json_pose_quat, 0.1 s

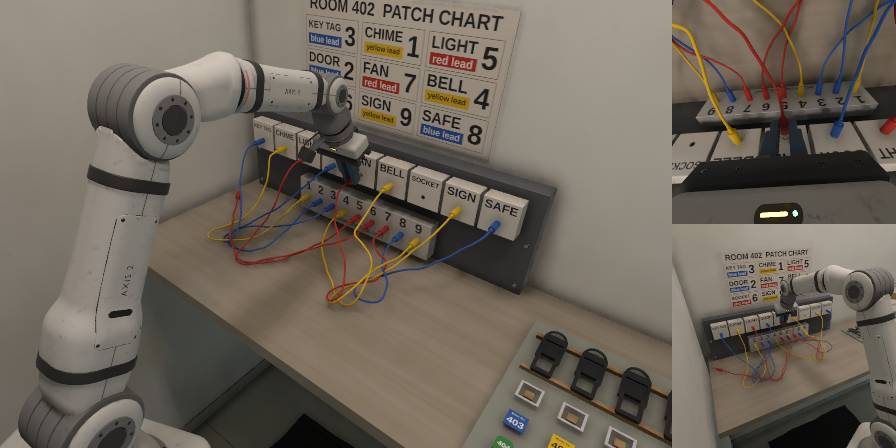R 673 -189 175, 39 -16 -91, 37 93 -1, 12. Camera -184 -403 608, 81 23 -53, 29 -96 2
{"arm": {"position": [0.673, -0.189, 0.175], "rotation": [0.210, 0.182, 0.960, -0.043], "gripper": 0.012}}

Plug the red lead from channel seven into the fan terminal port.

{"arm": {"position": [0.679, -0.192, 0.175], "rotation": [0.211, 0.183, 0.959, -0.044], "gripper": 0.000}}
